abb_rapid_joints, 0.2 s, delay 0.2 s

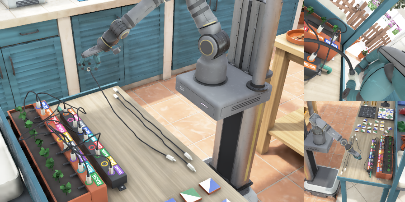R joints 74 29 52 110 -70 10 52, 528 -221 179, 20 -2 -98, 91 -36 19, 3, tips 15 28 90, 15 49 91, 5 37 53. Torso joints 575. Base. Camera 954 982 841, -44 -72 -54, -85 52 0
MoveAbsJ [74.3,28.5,52.0,109.7,-69.9,9.8,52.3], vmax, fine, tool0;
g_MoveTo 2.8;
Set_thumb [14.5,27.7,89.8];
Set_index [15.2,48.8,91.4];
Set_middle [5.3,37.4,53.2];
Set_torso [574.5];
Set_base [0.0,0.0,0.0];

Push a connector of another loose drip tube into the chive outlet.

MoveAbsJ [63.2,36.0,48.3,100.1,-61.9,8.2,63.8], vmax, fine, tool0;
g_MoveTo 0.0;
Set_thumb [16.0,40.8,83.3];
Set_index [17.9,36.1,83.9];
Set_middle [5.3,37.4,53.1];
